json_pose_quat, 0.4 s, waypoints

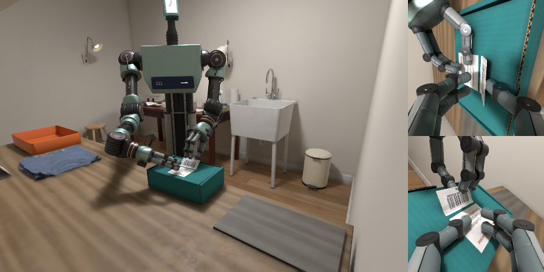R 599 66 892, 7 93 -35, 86 12 49, 13, tips 0 -15 146, 12 15 147, -12 15 147. L 554 120 907, 62 -39 -68, -58 37 -73, 20, tips 0 22 146, 12 -15 146, -12 -15 146. Base. Camera 1339 192 1230, -96 -2 -29, -2 100 -2
{"right": {"position": [0.599, 0.066, 0.892], "rotation": [0.259, -0.426, -0.703, -0.507], "gripper": 0.013, "thumb": [0.000, -0.015, 0.146], "index": [0.012, 0.015, 0.147], "middle": [-0.012, 0.015, 0.147]}, "left": {"position": [0.554, 0.120, 0.907], "rotation": [0.194, -0.442, 0.804, -0.348], "gripper": 0.020, "thumb": [0.000, 0.022, 0.146], "index": [0.012, -0.015, 0.146], "middle": [-0.012, -0.015, 0.146]}, "base": [0.000, 0.000, 0.000]}

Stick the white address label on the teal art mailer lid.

{"right": {"position": [0.599, 0.064, 0.884], "rotation": [0.254, -0.427, -0.706, -0.504], "gripper": 0.021, "thumb": [0.000, -0.022, 0.148]}, "left": {"position": [0.537, 0.137, 0.923], "rotation": [0.194, -0.442, 0.804, -0.346], "gripper": 0.006, "thumb": [0.000, 0.014, 0.144]}}
